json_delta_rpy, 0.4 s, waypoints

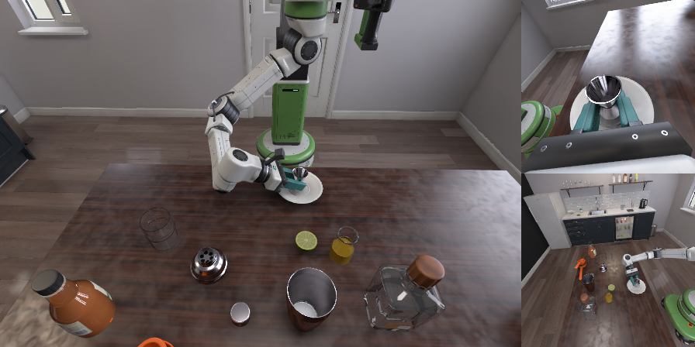R 755 -16 962, -21 85 -49, 97 23 0, 33. Camera 1322 -110 1549, -71 -3 -70, -4 100 -1

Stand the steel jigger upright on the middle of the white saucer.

{"arm": {"position": {"x": -0.7, "y": 0.3, "z": -7.6}, "grip": 0.00}}
